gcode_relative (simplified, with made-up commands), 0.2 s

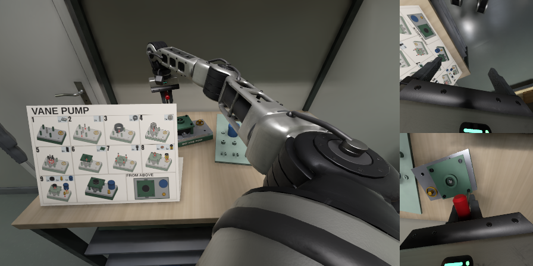R 561 -441 167, -3 -4 -100, 56 83 -5, 17. L 402 39 288, 0 0 -100, 0 100 0, 110. Base. Head -52 36. Camera 94 -69 438, 50 -64 -59, -79 -62 0

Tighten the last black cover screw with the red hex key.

T1 G91 G1 X0.0 Y0.0 Z0.0 A0.0 B0.0 C0.0 S0.0
